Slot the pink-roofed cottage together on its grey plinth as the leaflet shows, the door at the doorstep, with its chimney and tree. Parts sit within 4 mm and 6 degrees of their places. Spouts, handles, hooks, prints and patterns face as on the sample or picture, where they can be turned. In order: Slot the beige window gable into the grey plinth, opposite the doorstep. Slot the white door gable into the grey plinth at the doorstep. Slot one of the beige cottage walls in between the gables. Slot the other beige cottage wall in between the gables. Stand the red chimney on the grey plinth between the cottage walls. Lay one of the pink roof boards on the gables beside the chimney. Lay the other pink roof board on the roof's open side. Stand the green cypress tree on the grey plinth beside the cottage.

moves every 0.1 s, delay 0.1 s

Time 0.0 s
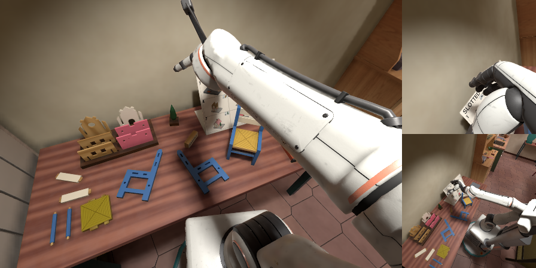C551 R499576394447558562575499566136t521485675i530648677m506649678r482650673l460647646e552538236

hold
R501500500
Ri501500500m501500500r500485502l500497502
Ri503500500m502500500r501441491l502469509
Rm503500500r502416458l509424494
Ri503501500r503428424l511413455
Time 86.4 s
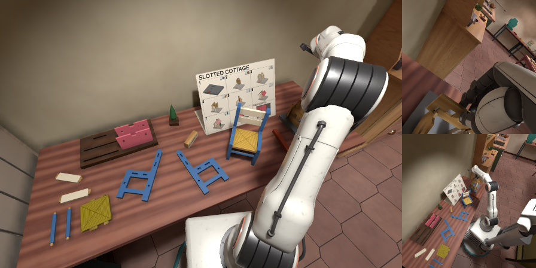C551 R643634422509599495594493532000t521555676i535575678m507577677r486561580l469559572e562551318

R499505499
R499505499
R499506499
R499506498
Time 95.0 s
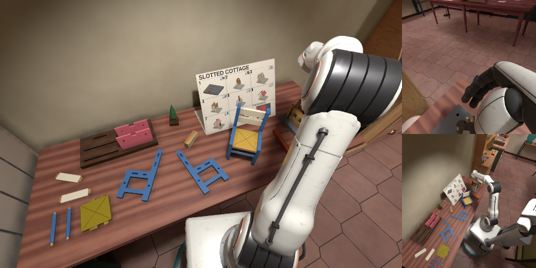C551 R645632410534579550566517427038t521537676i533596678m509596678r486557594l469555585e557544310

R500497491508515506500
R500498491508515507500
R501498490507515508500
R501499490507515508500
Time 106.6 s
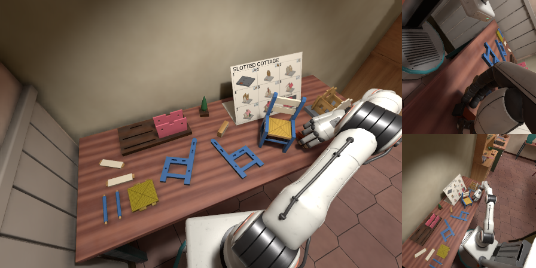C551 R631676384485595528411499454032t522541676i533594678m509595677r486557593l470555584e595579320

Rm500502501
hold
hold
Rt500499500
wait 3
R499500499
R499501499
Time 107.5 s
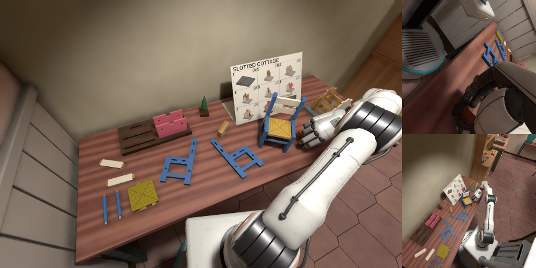C551 R631676384485595528411499454038t521537676i533596678m509596678r486557594l470555585e596579321

R499503499
R500504499
R500499499
Ri501501501
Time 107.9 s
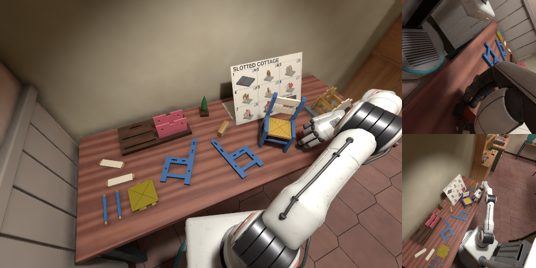C551 R631677384485595528411499455038t521537676i533595678m509596678r486557594l470555585e596580321

R499499500
hold
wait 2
Rt500503500i500496500m500496500
Rt500504500i500494500m500495500
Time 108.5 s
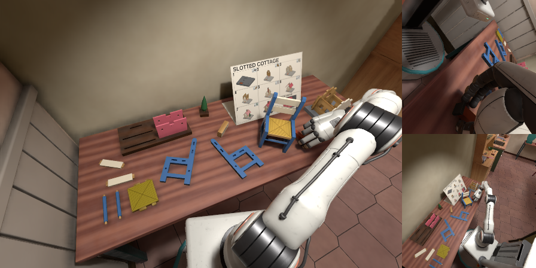C551 R631677384485595528411499454035t522538676i534595678m509594678r486557594l470555585e596579321

Rm500495500
Rt500504501i500494500m500495500
Ri500494500m500495500
Rt500504500i500493500m500495500
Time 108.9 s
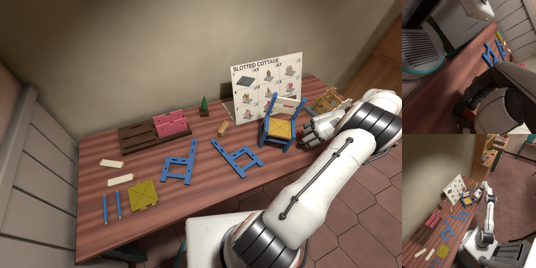C551 R631677384485595528411499455024t522543677i534588679m509588678r486557594l470555585e596579321

Rt500506500i500493500m500494500
Rt500506500i500493500m500495500
Rt500501500i500497499m500494500
Rt500509497i499493497m500496498r500500499l500500499
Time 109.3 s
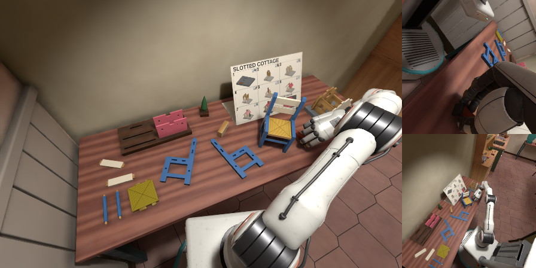C551 R631676384485595528411499455018t522544678i534584679m509583679r486557594l470555585e596579321

Rt502524492i497487495m499491495r500500496l500501497
R500500499t504537486i496482494m499486492l501501496
R500498499t504539485i496481493m499484492r500500496l501501496
R500494500m499483492r500500496l501501496
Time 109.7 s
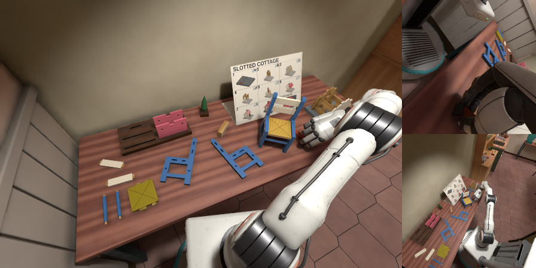C551 R631677384485595528411499454014t522547677i533581678m509583678r486557590l470556581e596580321

R499489500r500500496
R499485499t503534487i498484494m498484493r500501496l501501497
R499482499t502527491i499488496m498488495r500501496l500501497
R499477499m499487494r500501496l500501497
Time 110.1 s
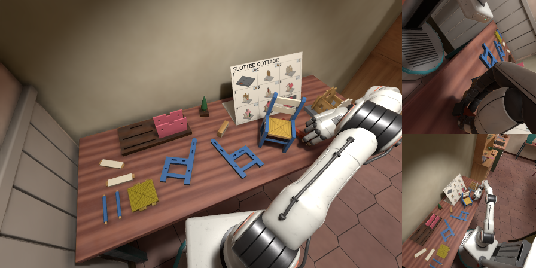C551 R631670384485595528411500454014t522547677i534581678m509583678r486558584l470558576e595577320

R499475499r499501496l500501497
R499478499r499501496l500501497
R499483500t503531489i497487495m498485493r499501497
R499491500t503534487i497485494m498483492r500502498
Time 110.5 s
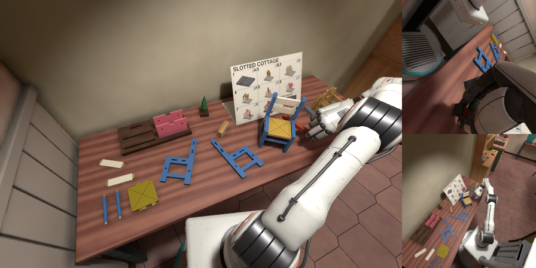C551 R631662384485595528411500454014t522547677i534581678m509583678r486559580l469559573e594574319

Rt504538485i497483493m498482491l500500499
Rr500502499
hold
hold
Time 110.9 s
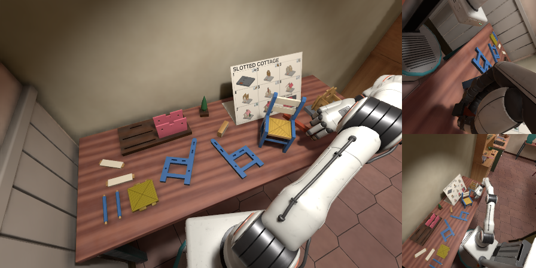C551 R631662385485595528411499454014t522547677i534581678m509583678r486561579l469559572e594574319

hold
R499499498
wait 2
R499498500
R500492500502499497500
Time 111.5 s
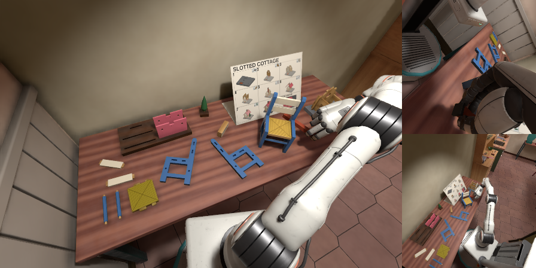C551 R631662384485595528411499454014t522547677i534581678m509583678r486561579l469559572e594574319

R503484501505498494500
R506474502507497491500
R508468503509496489500
R510462504510494488500
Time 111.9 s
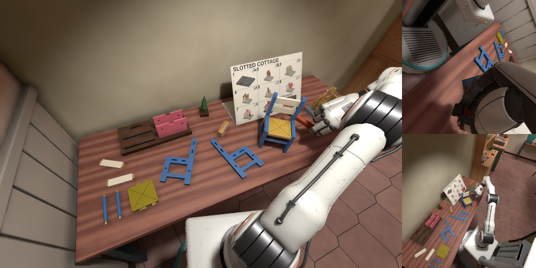C551 R634652386495593537414515451014t522547677i534581678m509583678r486561579l469559572e588565315

R512460506510492488500
R513461507511491488500
R513464508511491489500
R513465508511491489500
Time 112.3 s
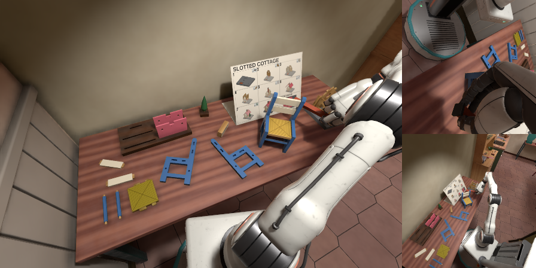C551 R641636390505586552425537445014t522547677i534581678m509583678r486561579l469559572e583556310

R514467509510490488500
R514469509510489488500
R513471510509489489500
R512475510509490489500
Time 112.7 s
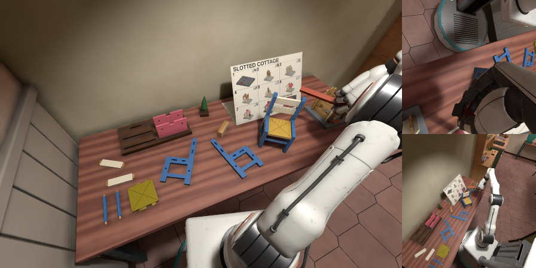C551 R647622396509576565442557441014t522547677i534581678m509583678r486561579l469559572e580553307

R512478510509489488500
R511480509509489488500
R511482508508489488500
R510485508508489488500i497484494m499481490
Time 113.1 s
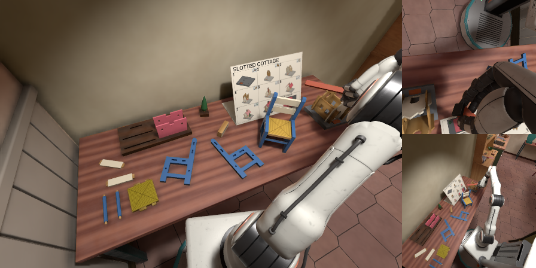C551 R653613401509565575463572441014t522547677i534581678m509583678r486561579l469559572e578550305

R509487508507489488500
R509489507507489488500
R509489507507488488500
R508491506506489487500
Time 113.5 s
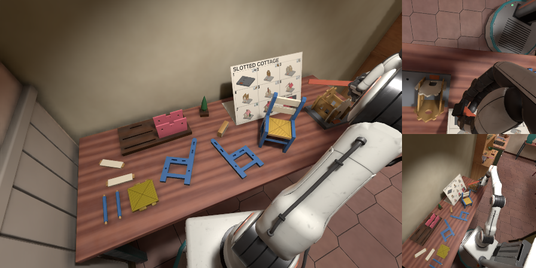C551 R658607406505555584491584446014t522547677i534581678m509583678r486561579l469559572e575547302

R508492507506489487500
R507492506506489487500
R507494506506489487500
R507495506506489487500
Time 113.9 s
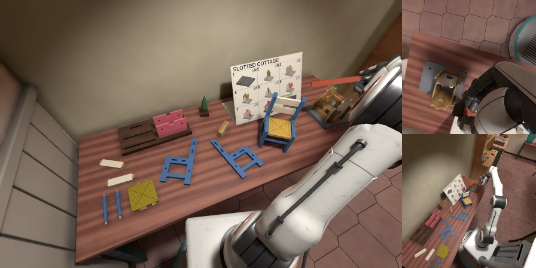C551 R660605409500548588513587453014t522547677i534581678m509583678r486561579l469559572e573545300

R507495505506489487500
R507496505506489487500
R506496505506490487500
R506497506506490487500
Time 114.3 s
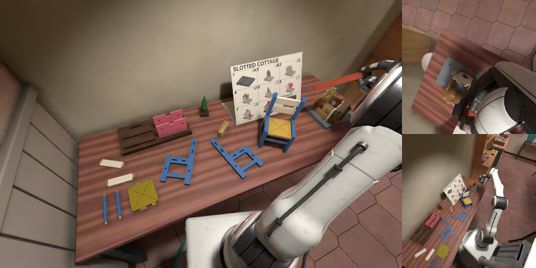C551 R664603412493540591537586465014t522547677i534581678m509583678r486561579l469559572e572544298

R506497506505490486500
R505499506505490486500
R505498506506490486500
R506499505506490486500
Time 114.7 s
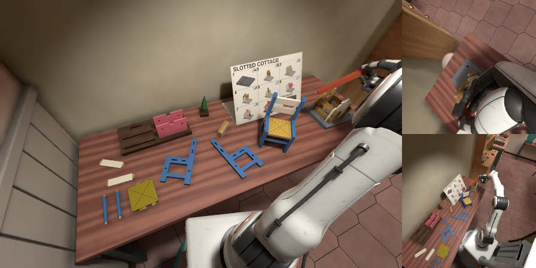C551 R666602416486535593559578479014t522547677i534581678m509583678r486561579l469559572e572543296

R506500505505490487500
R506500506505490486500
R505500507506490486500
R505501506506491486500
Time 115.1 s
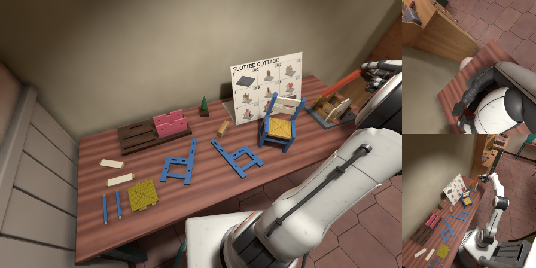C551 R668601419478532592576565496014t522547677i534581678m509583678r486561579l469559572e574544297

R506501506506491485500
R506501507505492485500
R506502507505492486500
R505503508506492486500
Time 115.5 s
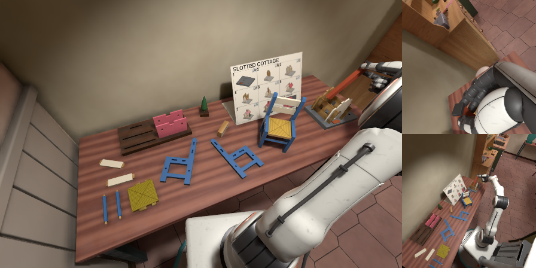C551 R671602422472531591588546511014t522547677i534581678m509583678r486561579l469559572e577546298

R506504508506492485500
R506504509505493484500
R506504509505493484500
R506505510505493484500
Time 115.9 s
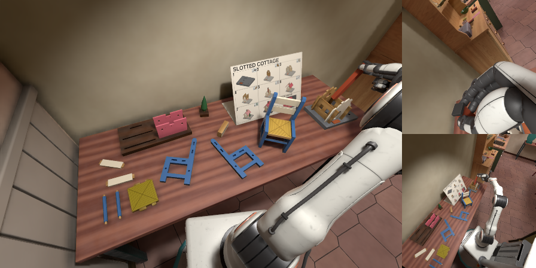C551 R674605427468532589594520527014t522547677i534581678m509583678r486561579l469559572e582550301

R506509509506494485500
R501520502507496488500
R496531494509498491500
R493533489509499494500
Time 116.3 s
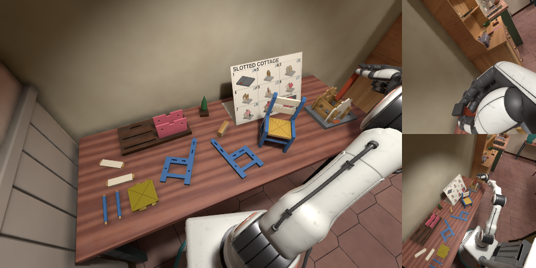C551 R675613428468530590594502533014t522547677i534581678m509583678r486561579l469559572e587555303

R493532488509500496500
R493530488508500496500
R493530489507499497500i497485494
R494525491506499497500
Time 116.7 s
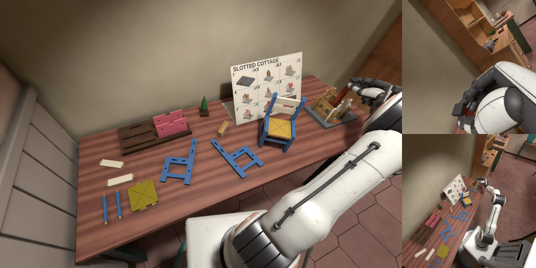C551 R672627423469521593594492533014t522547677i534581678m509583678r486561579l469559572e591560304

R495521492505499498500
R496511495
R497504498501500500500
hold
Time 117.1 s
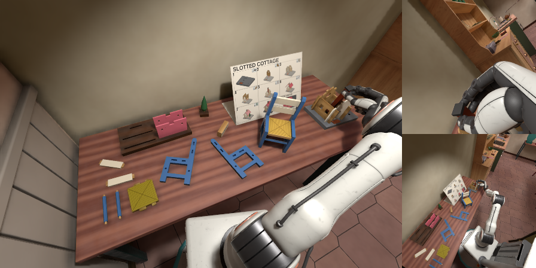C551 R671632421469518593594489533014t522547677i534581678m509583678r486561579l469559572e593563305

hold
hold
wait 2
R499500500501499499500
R498503501502498499500
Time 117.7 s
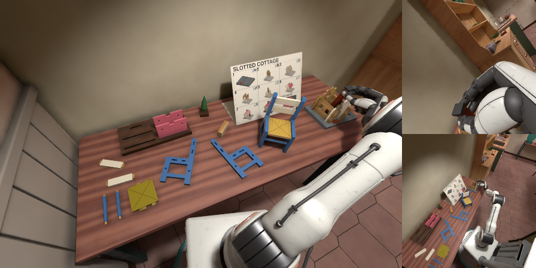C551 R671632422469518593593488534014t522547677i534581678m509583678r486561579l469559572e594563306

R498505501501498499500
R499505501
R499503501501499500500
R499504500
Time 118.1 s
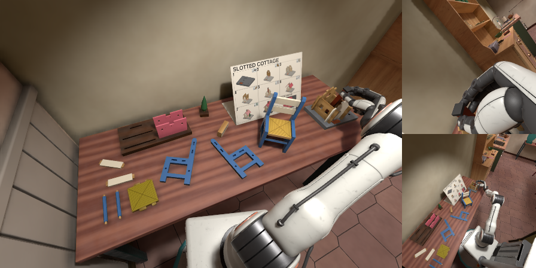C551 R670634423467517593593488536014t522547677i534581678m509583678r486561579l469559572e595566307

R500504499
R499503498
R498502497
R498501495
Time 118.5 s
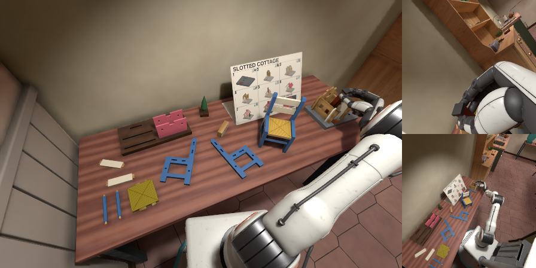C551 R670636422467517593593488535014t522547677i534581678m509583678r486561579l469559572e596567307

R498501494
R497501494
R497501494
R498500495
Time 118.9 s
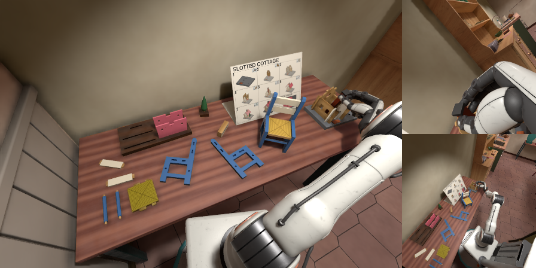C551 R670637420467517593593488535014t522547677i534581678m509583678r486561579l469559572e596566306

R500500499498500501500t503535486i498488495m499482491
R501499503496500501500t504538484i497486495m499481490
R501498505496500502500
R501498505496501502500t503537485
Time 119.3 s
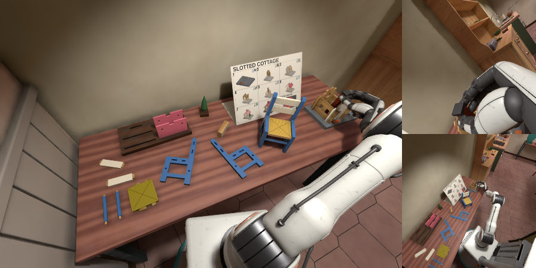C551 R670637421467520592593490536014t522548676i534582678m510584678r486561579l469559572e596565306

R501498504496501502500t503533487i497487495m497481490
R501499504496501502500t503536485i497485494m497479489
R501499505496500502500
R501499505495500502500
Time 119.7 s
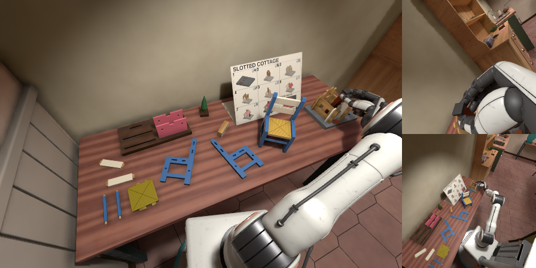C551 R671637423467523591593495535014t521548676i533581678m509584678r486561579l469559572e595564306

R502497505496501502500
R502496504496501501500
R502497504496500502500
R502497504496500502500
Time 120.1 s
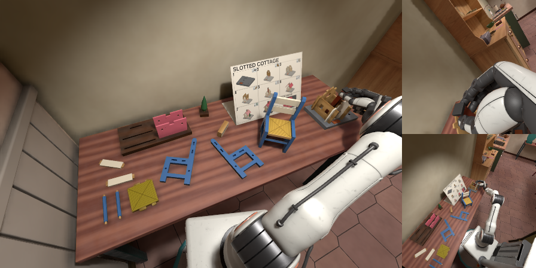C551 R672636425466528590594500535014t521548676i533581678m509584678r486561579l469559572e594564307

R502498504496501502500
R501497504496501502500
R501498504497500502500
R502499504497500501500
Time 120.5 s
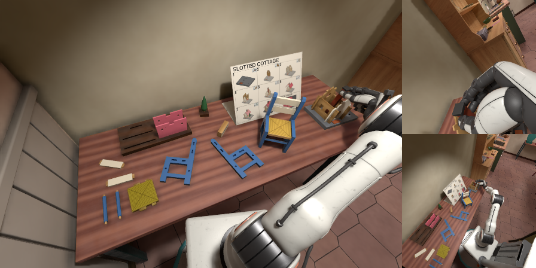C551 R674636428466531589594504535014t521548676i533581678m509584678r486561579l469559572e593564307

R502499504497500501500
R501498504496500502500
R502498504496500502500
R502498504497501502500
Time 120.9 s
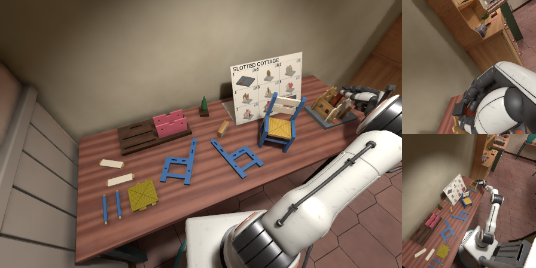C551 R675636429465535587594508534014t521548676i533581678m509584678r486561579l469559572e593564308

R502499504498501501500
R502500504498500501500
R502501503498500501500
R501502501t504532488i498488496m499481491
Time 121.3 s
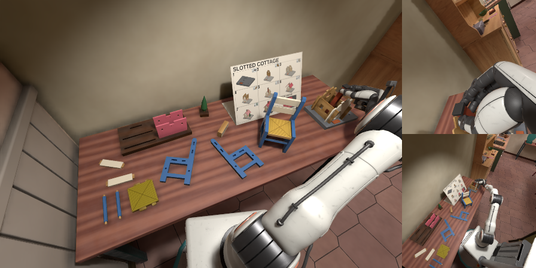C551 R676637432465536586594511534014t521548676i533581678m509584678r486561579l469559572e594566309

R499503500501500500500t503526491i499491497m499484492
R499502499
R499502499t503530489i498489496m498482491
Rt503534487i498487496m498481491
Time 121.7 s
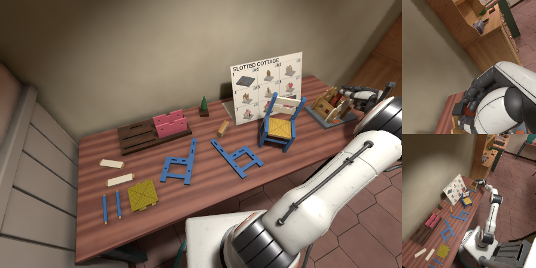C551 R676638432465536587594510534014t522547676i534582678m509584678r486561579l469559572e594567310

Rt503537485i497485495m498479490
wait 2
Rt502523492i499491497m499487494
Rt500504499i500498499m500498499
Rt500499500i500501500m500501500
Rt500499500i500502500m500502500
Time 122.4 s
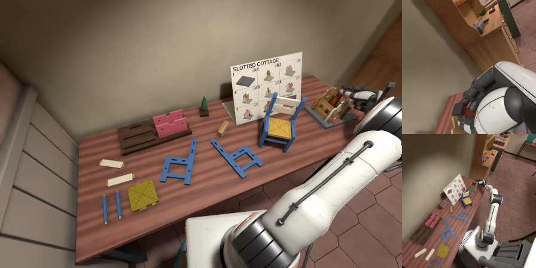C551 R676639432465536587594510534017t522545677i534582678m509585678r486561579l469559572e594567310

Rt500499500i500502500m500502500
Rt500498500i500503500m500502500
Rt500494500i500509500m500507500r500498503l501498503
Rt499494500m500506500r500499505l500498505
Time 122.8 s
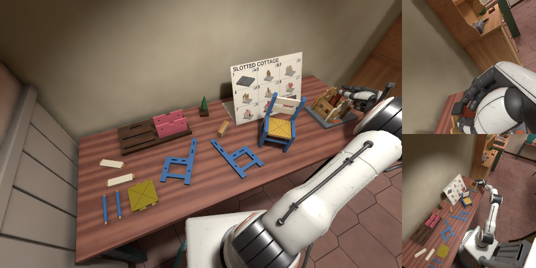C551 R676639432465536586594511534027t522541677i534589678m509590678r486560581l469558574e594567310

Rt499498500m500504500r500495507l501496506
Ri500501500r500498508l501498507
Rr500500506l501500505
Rr500501505l501500505
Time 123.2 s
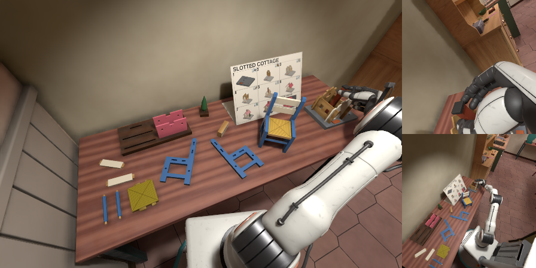C551 R676639432465536586594511534031t521540677i534592678m509592678r486557589l469555581e594567310

Rr500500503
Rr500500503
Rr500499502l500500501
R500498496t500505500i500496500m500496500l500500501
